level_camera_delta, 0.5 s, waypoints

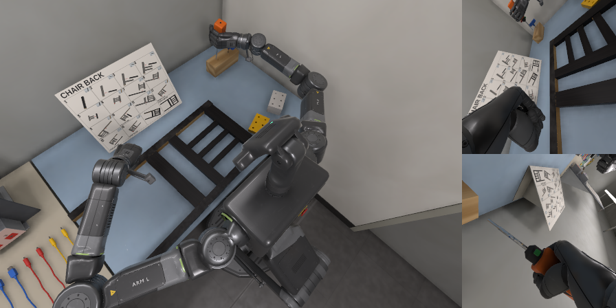R -40 676 937, -63 -7 77, -77 11 -63, 0, tips 16 40 119, 22 53 120, 5 43 121, -11 47 119, -28 60 109. L -306 777 319, -25 97 5, -18 1 -98, 0, tips 21 -44 80, 18 -47 124, 6 -44 75, -10 -41 66, -22 -39 60. Base. Camera 930, 6 90 43, 100 -7 0

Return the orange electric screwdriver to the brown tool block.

R507523559483521490500t501530484i498485494m500493497r499499500l501497500 L500500500500500500500t500500501i499499500m500500500r500500500l499500500 B500500500
